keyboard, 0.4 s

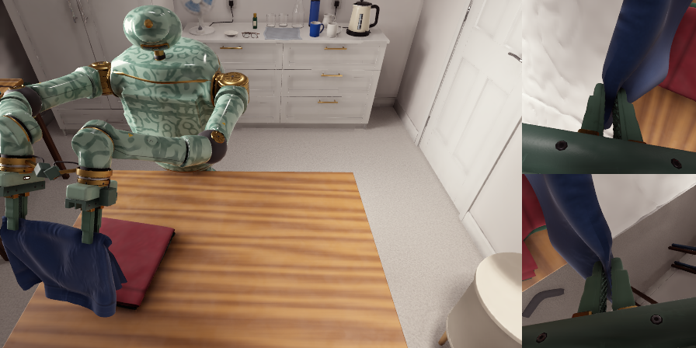R -549 571 507, -9 83 -54, -14 -55 -82, 8. L -372 577 475, -12 84 -53, 14 55 83, 10. Base. Camera 866, 0 64 77, 100 0 0

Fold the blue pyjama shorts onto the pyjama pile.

R> a2 f16 s21 k3 x3 L> a2 f16 s20 k2 j1 x5
